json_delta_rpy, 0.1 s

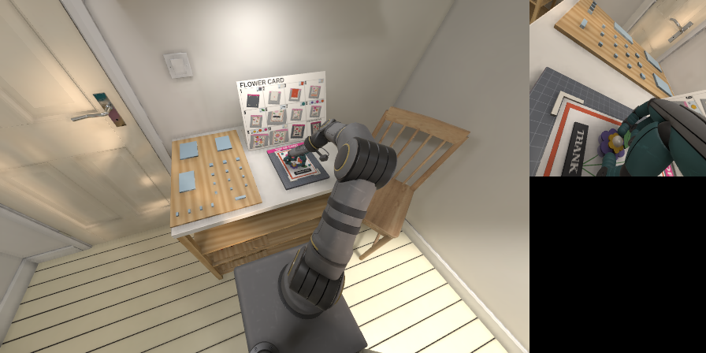R 479 -150 20, 0 0 -100, 49 87 0, 16, tips 14 19 91, 14 58 92, 5 37 55. Base. Head -18 50. Camera 13 134 578, 61 -20 -77, -31 -95 0

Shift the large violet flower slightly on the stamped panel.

{"arm": {"position": {"x": -0.4, "y": -1.1, "z": -1.0}, "rotation": {"roll": 0.0, "pitch": 0.0, "yaw": 0.4}, "grip": 0.01}}
